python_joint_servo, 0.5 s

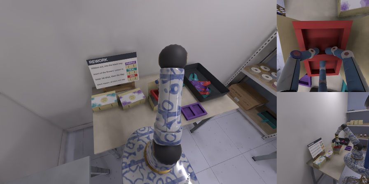R joints 16 37 -20 98 18 64 -15, 431 -201 131, -18 20 -96, 85 -47 -26, 26, tips 0 -20 145, 16 7 144, -23 12 147. Torso joints 556. Base. Camera 13 129 774, 60 -18 -78, -29 -96 0
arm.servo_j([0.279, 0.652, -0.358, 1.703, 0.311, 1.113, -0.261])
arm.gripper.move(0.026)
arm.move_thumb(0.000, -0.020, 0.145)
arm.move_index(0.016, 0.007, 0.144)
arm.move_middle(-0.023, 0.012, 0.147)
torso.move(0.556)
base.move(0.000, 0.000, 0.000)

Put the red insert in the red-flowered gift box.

arm.servo_j([0.318, 0.702, -0.333, 1.684, 0.354, 1.053, -0.297])
arm.gripper.move(0.011)
arm.move_thumb(0.000, -0.018, 0.144)
arm.move_index(0.013, 0.008, 0.143)
arm.move_middle(-0.013, 0.006, 0.143)
